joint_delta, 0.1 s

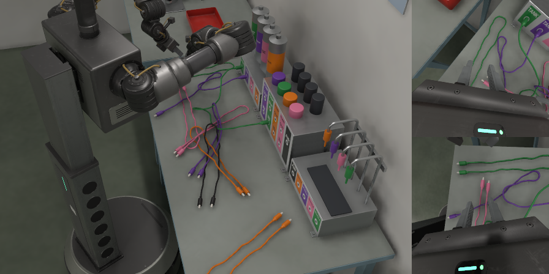R joints 99 7 -119 104 -31 -3 -79, 473 73 163, 4 51 -86, 99 -10 -1, 34. L joints 94 33 -112 124 -71 -43 -1, 536 221 158, 57 0 -82, 0 -100 0, 34. Torso joints 786. Base. Camera -487 -1296 1420, 44 56 -70, 79 -62 -1

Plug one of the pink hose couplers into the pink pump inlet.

R409476487468549343565500 L501500500500500501500500 B500500500
